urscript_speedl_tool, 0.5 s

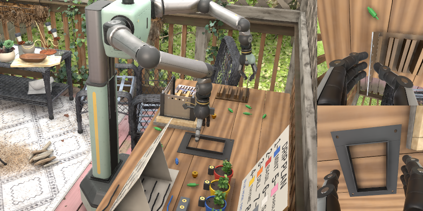R 218 1033 1681, 0 100 0, 30 0 96, 126, tips 0 -74 145, 23 73 147, 0 73 147, -23 73 146. L 542 975 2192, 18 98 -6, -94 19 28, 12, tips 0 16 145, 23 -13 147, 0 -13 147, -23 -14 146. Base. Camera 1113, 1 47 88, 100 -2 0

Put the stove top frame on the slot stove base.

speedl(in_tool([0.000, 0.000, 0.000, 0.00, 0.00, 0.00]), a=5) # right
rq_move(0) # right
set_thumb([0.000, 0.000, 0.000]) # right
set_index([0.000, 0.000, 0.000]) # right
set_middle([0.000, 0.000, 0.000]) # right
set_ring([0.000, 0.000, 0.000]) # right
speedl(in_tool([0.000, 0.000, 0.004, 0.00, 0.00, 0.00]), a=5) # left
rq_move(255) # left
set_thumb([0.000, -0.010, 0.001]) # left
set_index([0.000, 0.010, 0.000]) # left
set_middle([0.000, 0.013, 0.000]) # left
set_ring([0.000, 0.010, 0.001]) # left
set_base([0.000, 0.000, 0.000])
